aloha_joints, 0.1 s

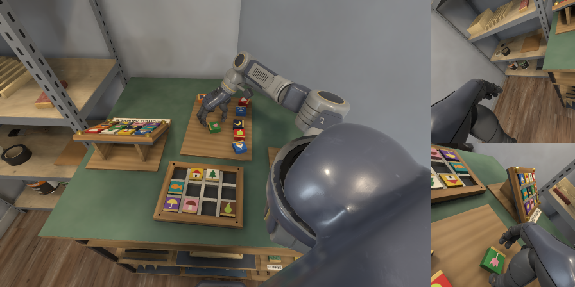R joints 64 76 -83 48 112 -81 -85, 519 -443 53, 0 0 -100, 45 89 0, 56, tips 15 11 125, 24 82 126, 6 82 125, -10 40 66, -21 39 60. L joints 88 63 -55 126 69 -99 20, 373 340 204, 0 0 -100, -100 0 0, 96, tips 15 12 123, 21 -106 124, 4 -106 125, -13 -107 122, -28 -104 102. Torso joints 582. Base. Head -43 49. Camera 90 -53 590, 48 -45 -76, -68 -73 0
[1.535, 1.099, -0.951, 2.196, 1.201, -1.728, 0.342, 1.00, 0.015, 0.012, 0.123, 0.021, -0.106, 0.124, 0.004, -0.106, 0.125, -0.013, -0.107, 0.122, -0.028, -0.104, 0.102, 1.125, 1.327, -1.444, 0.830, 1.954, -1.409, -1.479, 0.59, 0.015, 0.011, 0.125, 0.024, 0.082, 0.126, 0.006, 0.082, 0.125, -0.010, 0.040, 0.066, -0.021, 0.039, 0.060, 0.582, 0.000, 0.000, 0.000, -0.747, 0.855]

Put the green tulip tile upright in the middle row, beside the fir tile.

[1.534, 1.099, -0.952, 2.195, 1.200, -1.728, 0.343, 1.00, 0.015, 0.012, 0.123, 0.021, -0.106, 0.124, 0.004, -0.106, 0.125, -0.013, -0.107, 0.122, -0.028, -0.104, 0.102, 1.124, 1.313, -1.447, 0.828, 1.945, -1.399, -1.486, 0.53, 0.015, 0.015, 0.125, 0.024, 0.078, 0.126, 0.006, 0.078, 0.125, -0.010, 0.040, 0.066, -0.021, 0.039, 0.060, 0.581, 0.000, 0.000, 0.000, -0.744, 0.855]
